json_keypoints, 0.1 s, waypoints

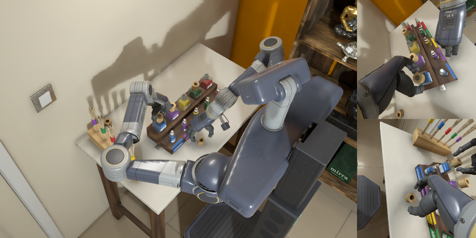R 320 -76 49, -9 -10 -99, 64 75 -14, 56, tips 15 11 124, 23 82 125, 6 82 126, -10 41 66, -22 39 59. L 483 12 141, -4 17 -98, -13 98 18, 43, tips 15 -18 125, 24 -75 125, 7 -76 125, -10 -40 65, -22 -40 58. Base. Camera -169 692 1382, 38 -47 -80, -77 -64 1
{"right": {"points": [331.0, -63.6, 167.7, 295.8, -104.2, 53.9, 344.5, -47.1, 43.7], "thumb": [15.1, 11.5, 124.4], "index": [23.4, 82.1, 125.2], "middle": [5.9, 82.3, 125.7], "ring": [-10.2, 40.5, 65.6], "little": [-21.7, 38.8, 59.5]}, "left": {"points": [487.8, -9.2, 258.9, 479.5, 42.2, 146.4, 487.4, -18.9, 135.3], "thumb": [14.9, -17.7, 124.5], "index": [24.2, -75.2, 125.0], "middle": [6.5, -75.5, 125.1], "ring": [-9.8, -40.0, 65.5], "little": [-21.8, -39.7, 58.2]}, "base": [0.0, 0.0, 0.000]}

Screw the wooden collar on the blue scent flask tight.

{"right": {"points": [331.3, -64.0, 167.9, 296.2, -104.4, 54.1, 344.6, -47.7, 43.9], "thumb": [15.2, 11.3, 124.4], "index": [23.4, 82.3, 125.2], "ring": [-10.2, 40.6, 65.3], "little": [-21.6, 39.1, 58.3]}, "left": {"points": [499.5, -4.4, 258.8, 462.9, 34.4, 146.8, 503.5, -11.7, 135.1], "thumb": [15.0, -17.9, 124.5], "middle": [6.5, -75.8, 125.1], "ring": [-9.9, -40.4, 64.9], "little": [-21.6, -39.7, 58.2]}, "base": [0.4, -0.4, 0.000]}
